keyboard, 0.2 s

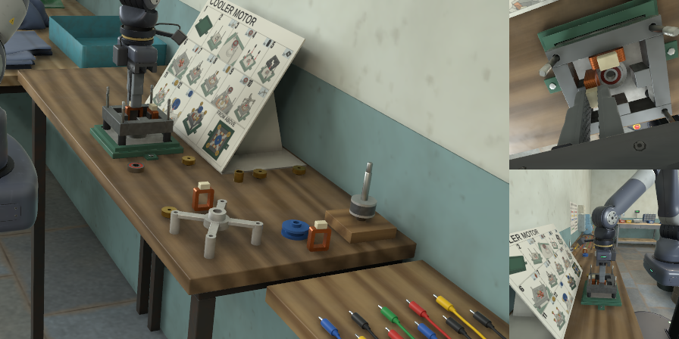R -191 537 1660, 0 100 0, 45 0 -89, 11. Camera 1442, 4 37 93, 99 -10 0

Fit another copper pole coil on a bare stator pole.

> a2 w4 x11
